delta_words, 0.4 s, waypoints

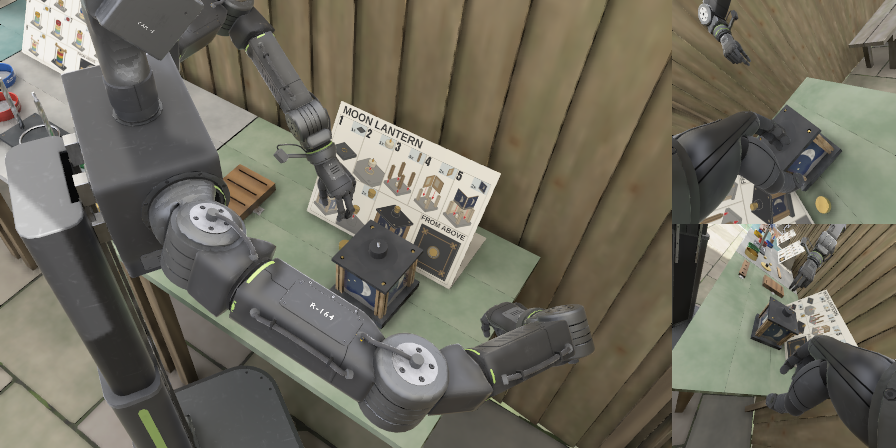R 284 965 548, 0 100 0, -44 0 90, 18, tips 12 17 105, 13 61 105, 5 36 62, -8 33 55, -18 33 50. L 2 1004 894, 0 100 -1, -66 0 75, 40, tips 13 -13 105, 20 -66 105, 5 -66 105, -9 -33 56, -18 -33 50. Base. Camera 2020, 1 76 65, 100 -1 0

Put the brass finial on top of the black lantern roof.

R right 0 close 1t500500500i500500500m500500500l500500500 L right 27 down 159 away 51 ccw 19 close 1t500500500i500500500m500500500r500500500l500500499
